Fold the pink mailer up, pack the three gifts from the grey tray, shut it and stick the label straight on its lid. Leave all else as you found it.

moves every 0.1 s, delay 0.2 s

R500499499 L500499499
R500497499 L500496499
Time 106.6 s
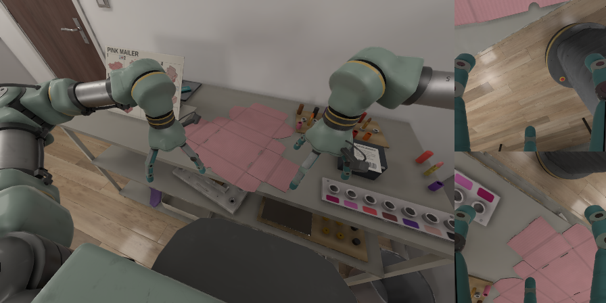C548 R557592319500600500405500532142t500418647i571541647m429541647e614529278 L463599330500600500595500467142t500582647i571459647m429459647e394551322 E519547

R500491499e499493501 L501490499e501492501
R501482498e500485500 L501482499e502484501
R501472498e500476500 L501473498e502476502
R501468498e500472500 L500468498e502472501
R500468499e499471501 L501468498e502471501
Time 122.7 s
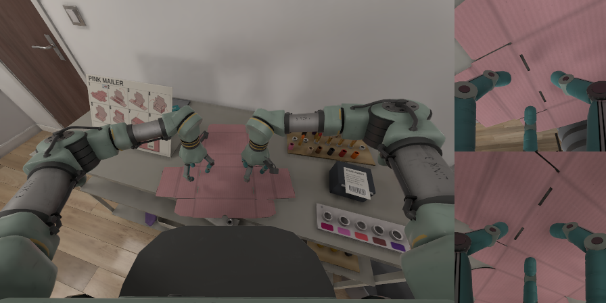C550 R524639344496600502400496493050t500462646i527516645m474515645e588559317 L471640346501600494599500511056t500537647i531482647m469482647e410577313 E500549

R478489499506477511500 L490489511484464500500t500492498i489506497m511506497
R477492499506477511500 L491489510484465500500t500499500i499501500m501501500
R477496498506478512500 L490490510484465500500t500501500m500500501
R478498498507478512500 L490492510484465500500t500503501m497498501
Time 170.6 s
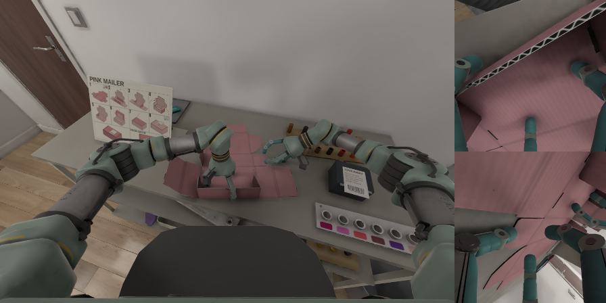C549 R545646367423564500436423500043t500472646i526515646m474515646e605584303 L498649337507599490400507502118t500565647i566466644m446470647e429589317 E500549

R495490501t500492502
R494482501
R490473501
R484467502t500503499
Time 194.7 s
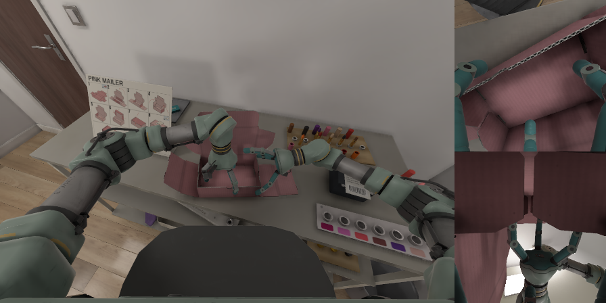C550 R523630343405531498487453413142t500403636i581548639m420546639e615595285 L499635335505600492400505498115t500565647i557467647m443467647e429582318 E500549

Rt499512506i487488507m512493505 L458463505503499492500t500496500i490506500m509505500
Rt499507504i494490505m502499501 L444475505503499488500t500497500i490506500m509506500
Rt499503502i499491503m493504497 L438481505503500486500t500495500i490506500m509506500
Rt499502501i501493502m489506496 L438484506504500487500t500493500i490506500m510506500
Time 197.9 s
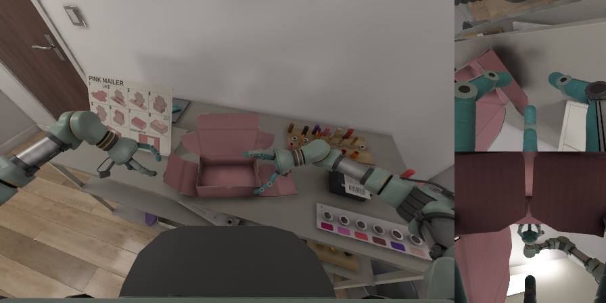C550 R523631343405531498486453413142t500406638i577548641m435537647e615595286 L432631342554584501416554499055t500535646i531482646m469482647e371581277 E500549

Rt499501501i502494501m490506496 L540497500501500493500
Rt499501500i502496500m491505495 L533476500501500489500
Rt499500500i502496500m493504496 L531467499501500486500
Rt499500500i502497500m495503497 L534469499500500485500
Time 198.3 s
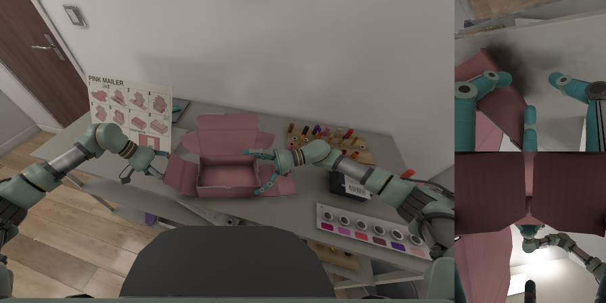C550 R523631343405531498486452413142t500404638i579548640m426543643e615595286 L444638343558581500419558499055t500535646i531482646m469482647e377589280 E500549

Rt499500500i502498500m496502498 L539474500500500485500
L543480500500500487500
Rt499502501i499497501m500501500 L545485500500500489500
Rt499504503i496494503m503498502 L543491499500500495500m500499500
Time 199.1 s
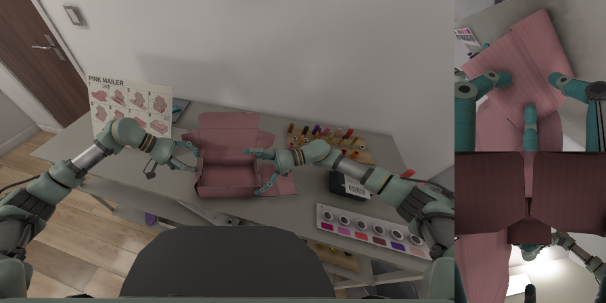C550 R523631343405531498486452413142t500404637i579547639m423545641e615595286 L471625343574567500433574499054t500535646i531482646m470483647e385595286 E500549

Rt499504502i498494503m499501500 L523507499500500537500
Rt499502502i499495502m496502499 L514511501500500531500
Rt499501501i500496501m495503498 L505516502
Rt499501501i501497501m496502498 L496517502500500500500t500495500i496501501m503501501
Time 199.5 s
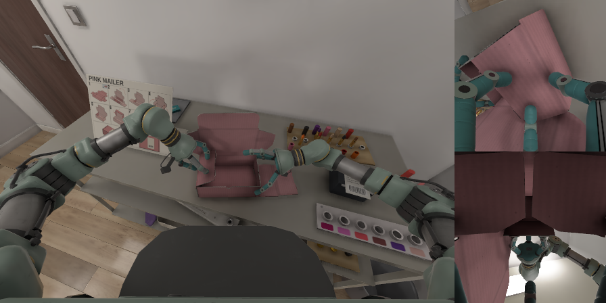C550 R523631343405531498486452413142t500405637i580548639m426543643e615595286 L479628343544590500410544499054t500535646i531483646m470483646e395587300 E500549

Rt499501500i501497500m496502497 L490513501500500482500t500500501i496502500
Ri501498500 L486509499500500469500t500501500
Ri501498500m497502498 L484505498500500462500i496503500m504504500
Rt499502502i500497501m500501500 L485502499501499466500i496503500m504505499
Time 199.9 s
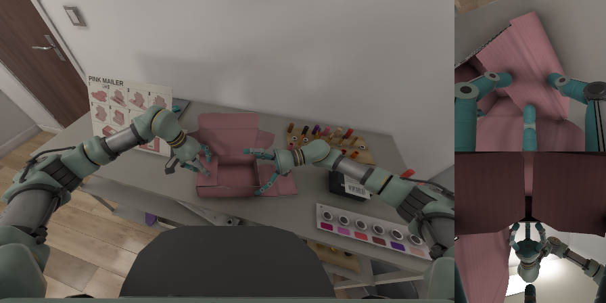C550 R523631343405531498486452413142t500403637i581548639m421546640e615595286 L478632344545589500411545500052t500534647i529482647m471482647e397586303 E500549

Rt499505503i495493504m505497503 L490501499501499478500
Rt499510505i488489507m512493506 L495500500t500494499i494505498m507506497
Rt499511505i488489507
Rt499508504i492491505 Lt500494499i495504498m506505498
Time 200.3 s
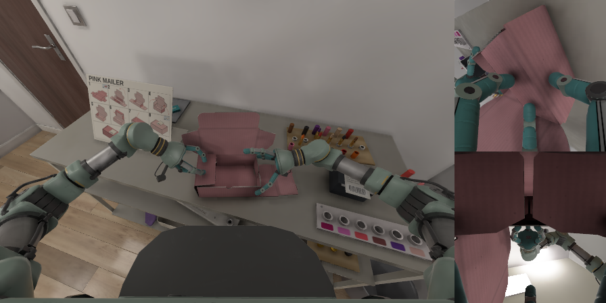C550 R523631343405531498486452413142t500403637i581548639m422545641e615595286 L475632344573569501431573499048t500535646i526484647m474484647e390598289 E500549

Rt499505503i495492504m500500501 Lt500494499i496504498
Rt499503502i498493503m495503498 Lm504504499
Rt499502502i500495502m493504497 Lt500494499i497503499
Rt499501501i501496501m493504496
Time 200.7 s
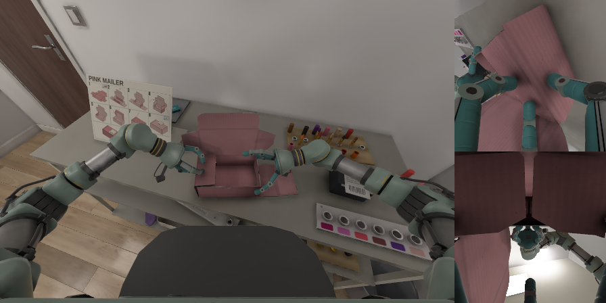C550 R523631343405531498486453413142t500405638i579548640m429541645e615595286 L475632344573568501432573499040t500533646i522486645m479486645e389598288 E500549

Rt499501501i501497501m494503497 L500500499500500492500i497503500m503504499
Ri501497500m496502497 L499501499500501481500t500494499
Ri500498500m497502498 L498506500500500478500m503504499
L498512500501500484500t500495499i498503499
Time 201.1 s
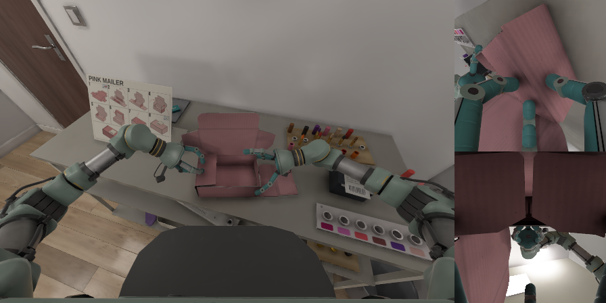C550 R523631343405531498486452413142t500403637i581548639m421545641e615595286 L475632344576565501435576499035t500531646i520487645m481487645e389599287 E500549

Rt500502501i500498501m498501499 L500517499501500492500i498503499m502504499
Ri499497501m499500500 L502520499
Rt499504502i497495502m502499501 L504521499500500501500t500500501
Rt499505503i496494503m504498502 L505520499499500503500t500500501i497506499m501506499
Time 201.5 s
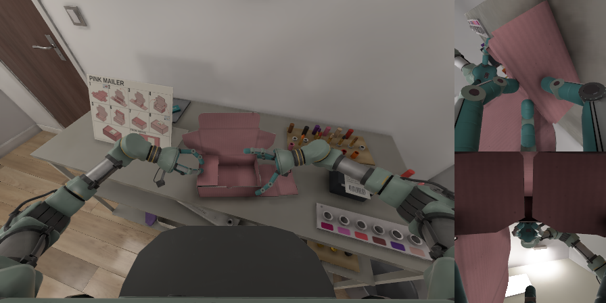C550 R523631343405531498486453413142t500402637i582549638m419547639e616595286 L474635345587550501450587500031t500523644i518485645m483485645e390605282 E500549

Rt499506504i495494504m505497503 L505518498499500504500t500501501i498508499m501508499
Rt499509505i492492506m508495504 L505515498t500504502i499508500m499508500
Rt499510505i490491506m508495504 Li501508500m498509501
Rt499508504i493492505m504498502 Lt500506503m497509501
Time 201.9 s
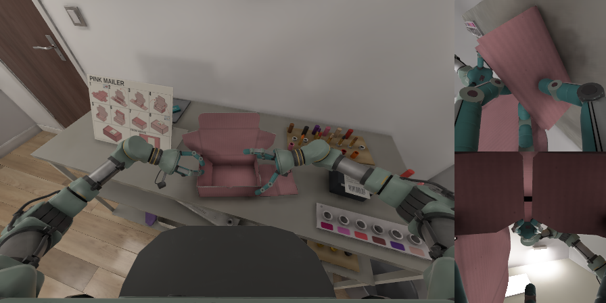C549 R523631344405531498486453413142t500403637i580547639m423545641e615595287 L474638345585552501448585500032t500521643i518481646m484481645e391606283 E500549

Rt499505503i497494503m498501499 Lt500506503i502508500
Rt499502501i500495501m494504497 Lt500506503m497509500
Rt499502501i501496501m493504496 L503506498500500495500i502508500
Rt499502501i501497501m494503497 L501501498500500487500i502508500m496508500
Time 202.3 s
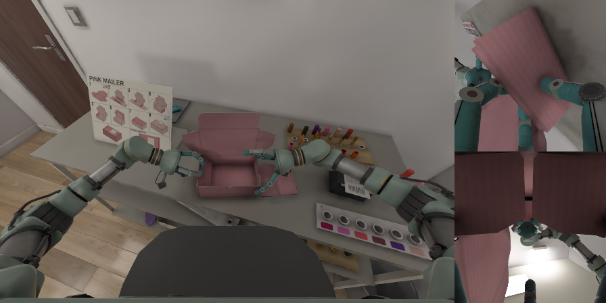C550 R523631343405531498486453413142t500404637i580548639m427542643e615595287 L474639345585553501447585500036t500524644i519480646m483480646e391606283 E500549

Ri500498501m496502498 L500500498500500484500
Ri499497501m498501499 L500502498500500486500m497508500
Rt499503502i498496502 L502506498t500500501m496507499
Rt499504502i497495502m501500500 L503510498500500497500t500498500i499508498m499508498
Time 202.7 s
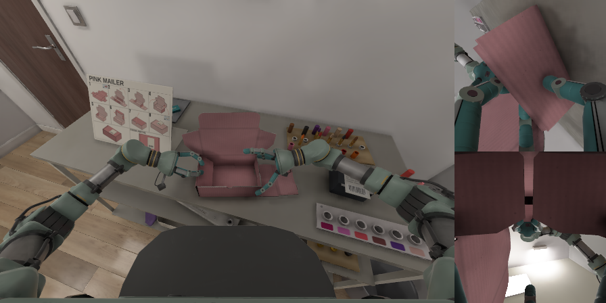C550 R523631343405531498486452413142t500403637i582549638m420546640e615595286 L473638345591542501458591500039t500527645i520481647m482481646e391608280 E500549

Rt499506503i494493504m504498502 L504510498i499509498
Rt499507504i492492505m506496503 Lt500498500i498511497m501511498
Rt499510506i489490507m510494505 Lt500496500i494514496m504514497
Rt499514507i484487508m513492506 L504507498t500494499i491516494m507516495
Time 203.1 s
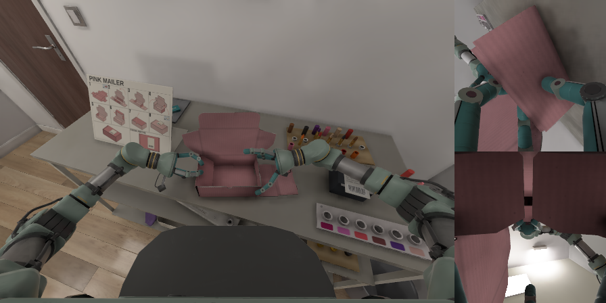C550 R523631343405531498486452413142t500403637i581548639m422545641e615595286 L473639345592540501460592501040t500525644i520478647m482478646e392610280 E500549

Rt499512506i487488507m510495504 L504507498499501499500t500493499i490517494m508517494
Rt499508504i493491505m501500500 Li490518494m509518494
Rt499504502i497492503m493504497 Lt500493499i490518494
Rt499502501i501495501m489506495
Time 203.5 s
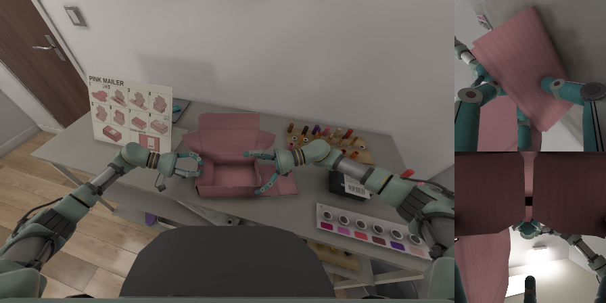C550 R523631343405531498486453413142t500405638i578548640m434538646e615595286 L473639345592540501460592500039t500524643i519477646m483477645e392610280 E500549

Rt499502501i501496501m490506495 L506507497499500503500
Rt499502501i501497501m492504496 L509507497499500510500t500494499i491517494m507517495
Rt499502502 L511508497499500519500e502491512
Rt499504503i497496503m499501500 L512509497499500525500t500495500i493516496m505516496
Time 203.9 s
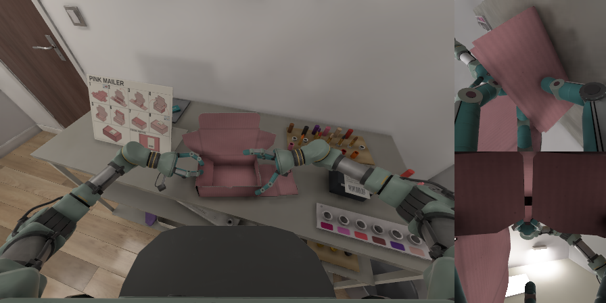C550 R523631343405531498486452413142t500403637i581548639m424544642e615595287 L473639345591542501458591500038t500524644i519478646m483478645e392609280 E500549

Rt499506504i493493505m504498502 L512509497499500530500t500498501i495513498m504514498
Rt499506503i494494504m503498502 L511508497499500533500t500501502i499510500m501511500
Rt499504502i497495502m501500500 L509508498499500526500
Rt499503502i499496502m498501499 L507507498499500515500t500503502m499506500
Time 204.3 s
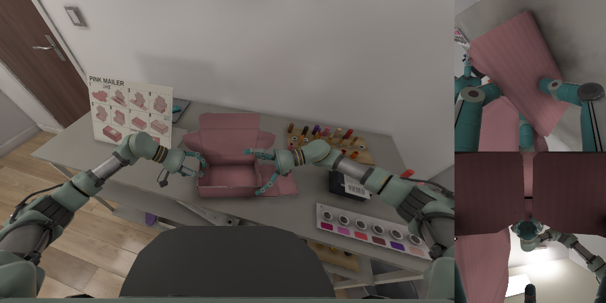C550 R523631343405531498486452413142t500403637i581547639m423545641e615595287 L475640345574567501433574500028t500521644i515483644m485484644e391604286 E500549

Rt499503502 L504505498t500504502i502503500m498504500
Rt499505503i494493504m502499501 Lt500506503i503502501m496502501
Rt499505503i495494504m502499501 Li504501501
Rt499504502i497495502m499500500 Lm496501501
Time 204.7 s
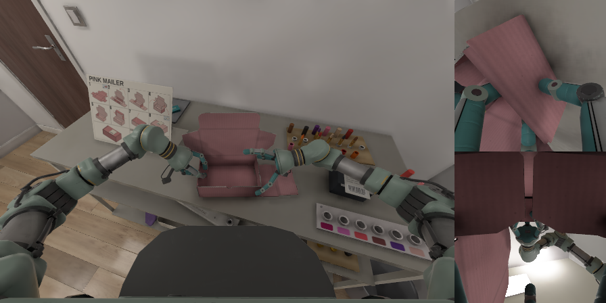C550 R523631343405531498486452413142t500403637i582548639m422545641e615595286 L476641345560580501420560500025t500521643i516488644m485488644e393598293 E500549

Rt499503502i499496502m498501499 Lt500504502i504500501m496501501
Rt499502502
Rt499502502m499501499 Lt500504502
Rt499503502i498496502m499501499 L502502498500500500500
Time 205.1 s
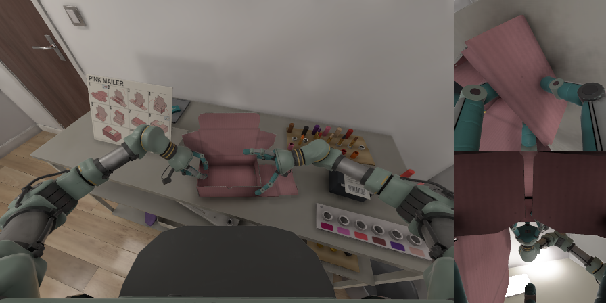C550 R523631343405531498486452413142t500403637i581548639m422545641e615595286 L476642345560580501420560499029t500524645i519487645m483487645e393598292 E500549

Rt499503501i499497501m498501499 Lt500503501
Ri499498501m498501499
Rt500502501m498501499 L503503498500501509500
Rt500503502i497496502m501500500 L504504498499501522500m498501501
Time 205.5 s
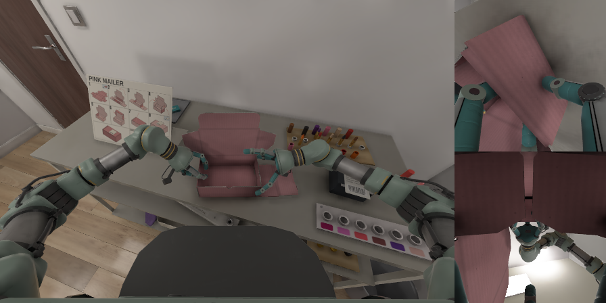C550 R523631343405531498486452413142t500403637i582548639m421546640e615595286 L476642345560580501420560500033t500526646i520487646m481487646e393598292 E500549

Rt500506504i492493505m505497503 L506505499499501534500
Rm506496503 L507506499499500539500
Rt499506504i493493505m505497503 L506506499500499537500t500501500i501501500
Rt499504502i496494503m501499500 L505506499501499533500t500499500m500502499
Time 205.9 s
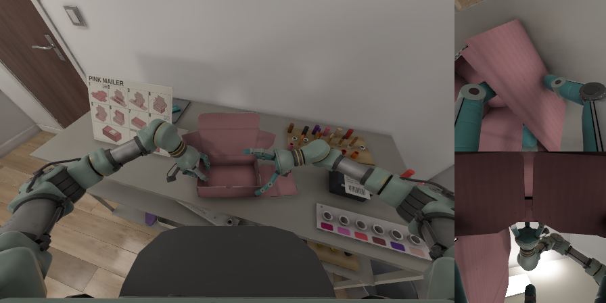C550 R523631343405531498486452413142t500404637i580548639m422545641e615595286 L477644344538593499407538500035t500528646i521487646m480487646e398593299 E500549

Rt499503501i498495502m498502499 L502505500501500523500t500492497i491506496m509507495
Rt499502501i499495502m496503498 L499503500500500510500t500491497i490507496m511507495
Ri500496501m496503498 L496500499500500499500t500491497i489507496m511507496
Rt499502501 L494498499500500493500t500491497i492506496m508506496
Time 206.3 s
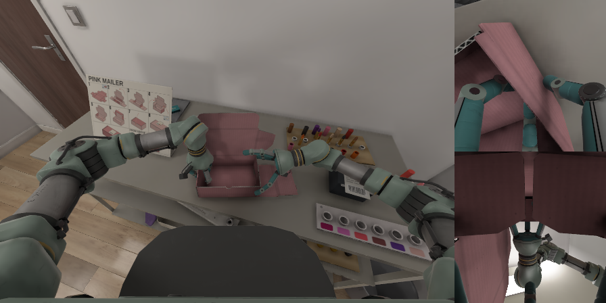C550 R522631343405531498486452413142t500404637i580548639m424544642e615595285 L478646344503600500400503500029t500526646i518489645m483489645e412583312 E500549

Rt499502501i500497501m498501498 L494498499500500492500t500491497i492506496m508507496
Rm498501499 L495498499500500493500t500490497i492507496m509508496
Ri499497502m499500500 L497498499500500495500t500490497i491508495m509508495
Rt499504502i495493504m504498502 Lt500489496i490509494m511509494
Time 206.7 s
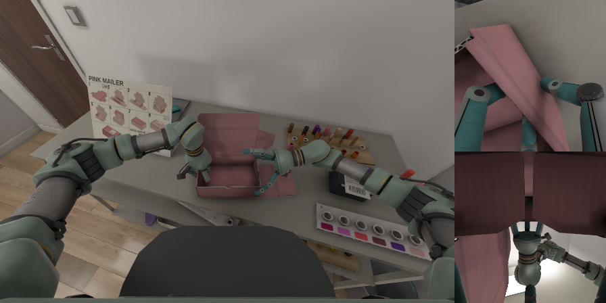C550 R523631343405530498486452413142t500403637i581548639m421546640e615595285 L477646344509600500400509500020t500522645i513490643m488490643e410584311 E500549

Rt499505503i494493504m505497503 Lt500488496i488509494m512510493
Rt499503502i496494503m502498501 Lt500488495i488510493m513510492
Rt499503502i498495502 Lt500487494i487510492m513511491
Rt499502502i499496502m498501499 Lt500485494i486511491m514511491
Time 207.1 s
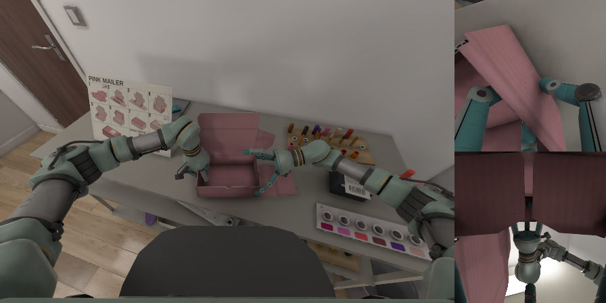C550 R523631343405530498487452413142t500404637i580548639m423545642e615595286 L476646344512599500401512500015t500520645i510491643m490491644e408585309 E500549

Rt499502501i500497501m497502498 Lt500485493i486511490m514512490
Rt499502501 Lt500484493i486511490m514511490
Lt500484493m514511489
Ri499497501m498501499 Lt500484492i486511489m515512488
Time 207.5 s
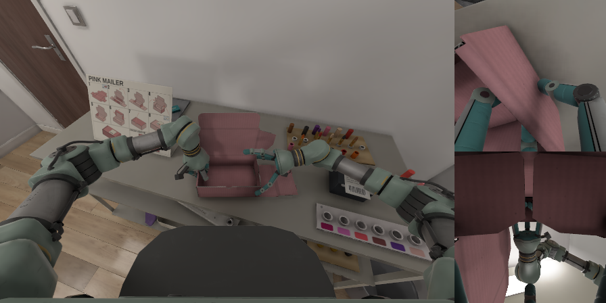C550 R523631343405531498486452413142t500403637i581548639m421545640e615595285 L476646344512599500401512500010t500518644i507493642m493493643e408585309 E500549

Ri497496502m500500501 Lt500484492i485511488m516512487
Rt499503502i496495503m502499501 Lt500484492i484512488
Rt499505503i495494504m504498503 Lt500483491i484512487m517512486
Rm504498502 Lt500483491i483512486m518512485
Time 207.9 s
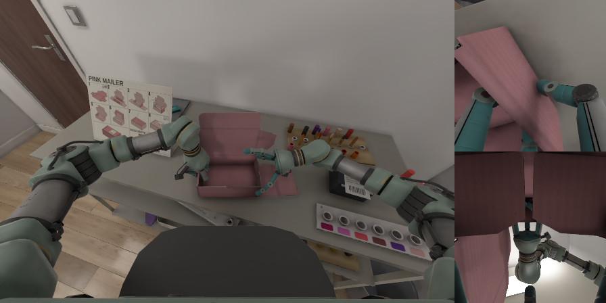C550 R523631343405531498486452413142t500403637i581548639m420546640e615595285 L476646344511599500401511500007t500517644i507494642m494494642e408585309 E500549

Rt499504502i496494503m502499501 L501499499500500502500
Rt499503501i498495502m499500499 L502501499500500508500t500482490i481512484m519513484
Rt499502501i499496502m497502498 L503502499500500513500t500480489i480513483m521514482
L503504499500500516500t500479489i479514483
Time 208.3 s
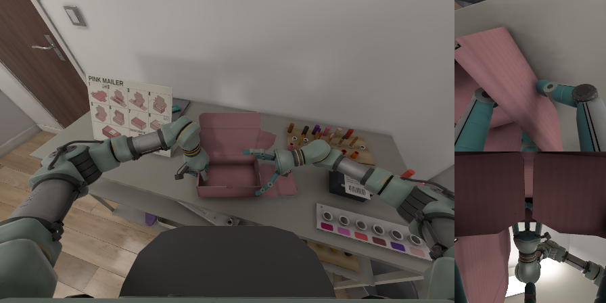C550 R523631343405531498486452413142t500403637i581548639m423544642e615595285 L476646344510599500401510499005t500516643i506495642m494495642e408585309 E500549

Rt499505503i494494504m503499501 L503504499500500517500t500479488i478513482m522514481
Rt499507504i490491506m507496503 L503506499500500516500t500478487i478514481m523514480
Rt499506504i492492505m505497503 L502507499500500513500t500477486i477514480m523515479e527490512
Rt499506504 L501506499500500508500t500476485i477514479m524515478
